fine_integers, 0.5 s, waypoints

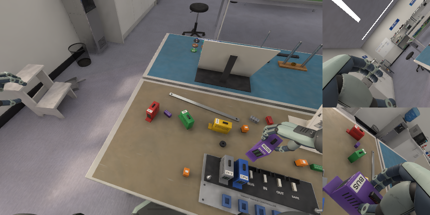R 317 -351 1059, 9 6 -99, 82 57 11, 28, tips 13 17 105, 19 58 105, 5 58 105, -9 36 47. L 423 421 1182, 61 -23 -76, -71 26 -65, 40, tips 13 -13 104, 20 -65 106, 6 -66 105, -8 -34 55. Base. Head 0 53. Camera 126 0 1494, 61 0 -79, 0 -100 0
31650,-35122,105866,14313,27354,1456,2844,1258,1698,10452,1923,5798,10547,486,5806,10525,-855,3588,4657,42335,42141,118231,-15054,21521,-7991,4012,1257,-1281,10429,2035,-6526,10562,581,-6581,10545,-845,-3386,5546,0,0,0,-21,9178

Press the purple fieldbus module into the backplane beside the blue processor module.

25068,-36923,100629,9047,29603,1823,1355,1506,3993,9843,1805,4562,10218,456,4684,10122,-853,3591,4649,42300,42159,118194,-15065,21523,-7981,4056,1241,-1278,10425,2032,-6533,10560,578,-6587,10541,-848,-3413,5467,-11,-14,-1,-25,9172
